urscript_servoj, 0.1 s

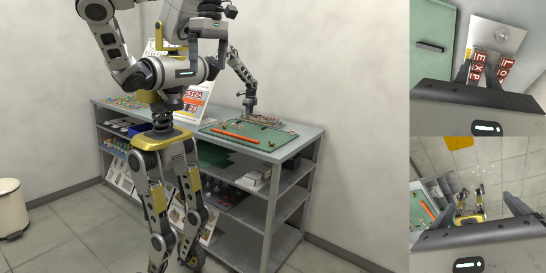R joints 148 39 -115 99 -45 98 -126, 365 -172 1268, 0 0 -100, 0 -100 0, 110. L joints 54 117 -117 69 -41 47 108, 0 710 887, 0 0 -100, -2 100 0, 34. Torso joints 464. Base. Camera 839 -754 1326, -60 73 -34, 76 64 2
servoj([2.5803, 0.6728, -2.0018, 1.7313, -0.7922, 1.7181, -2.1976]) # right
rq_move(0) # right
servoj([0.9391, 2.0447, -2.0424, 1.2025, -0.7126, 0.8218, 1.8848]) # left
rq_move(177) # left
set_torso([0.464])
set_base([0.000, 0.000, 0.0000])

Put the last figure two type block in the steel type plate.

servoj([2.5796, 0.6735, -2.0025, 1.7332, -0.7931, 1.7165, -2.1973]) # right
servoj([0.8943, 2.1026, -1.9311, 1.2587, -0.7804, 0.8712, 1.9151]) # left
rq_move(170) # left
